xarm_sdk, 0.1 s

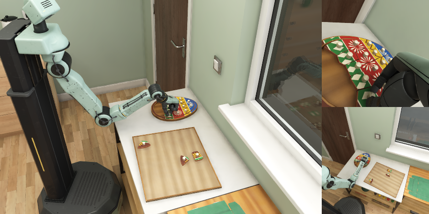R 625 222 792, 0 0 -100, 69 72 0, 2, tips 20 41 149, 22 71 150, 8 54 76, -13 52 67. Base. Camera 762 -1345 2025, -10 79 -60, 99 11 -2
arm.set_servo_cartesian([624.9, 222.4, 792.4, 180.0, 0.0, 136.2])
arm.set_gripper_position(12)
arm.move_thumb(20.2, 41.5, 148.8)
arm.move_index(22.1, 70.6, 150.3)
arm.move_middle(8.3, 53.7, 75.5)
arm.move_ring(-13.3, 52.0, 67.0)
base.move(0.0, 0.0, 0.0)

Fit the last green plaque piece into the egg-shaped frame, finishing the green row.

arm.set_servo_cartesian([625.0, 222.4, 792.3, 180.0, 0.0, 136.2])
arm.set_gripper_position(10)
arm.move_thumb(20.2, 40.4, 148.8)
arm.move_index(21.9, 71.7, 150.4)
arm.move_middle(8.2, 53.7, 75.8)
